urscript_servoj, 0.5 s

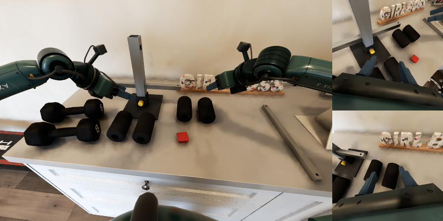R joints 102 67 -97 117 -116 56 47, 545 -260 178, 72 15 -68, 21 -98 1, 62. L joints 89 47 -81 104 -89 51 0, 537 80 179, 40 -61 -69, -84 -55 0, 62. Torso joints 418. Base. Head -7 40. Camera 114 -10 442, 76 -9 -64, -12 -99 0
servoj([1.7861, 1.1701, -1.6844, 2.0386, -2.0237, 0.9857, 0.8124]) # right
rq_move(112) # right
servoj([1.5593, 0.8281, -1.4212, 1.8186, -1.5475, 0.8952, 0.0031]) # left
rq_move(112) # left
set_torso([0.418])
set_base([0.000, 0.000, 0.0000])
set_head([-0.1201, 0.6989])

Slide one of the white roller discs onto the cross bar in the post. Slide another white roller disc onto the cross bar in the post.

servoj([1.7864, 1.1680, -1.6841, 2.0388, -2.0242, 0.9872, 0.8140]) # right
servoj([1.5590, 0.8305, -1.4210, 1.8198, -1.5478, 0.8944, 0.0030]) # left
set_base([-0.020, -0.056, -0.2683])
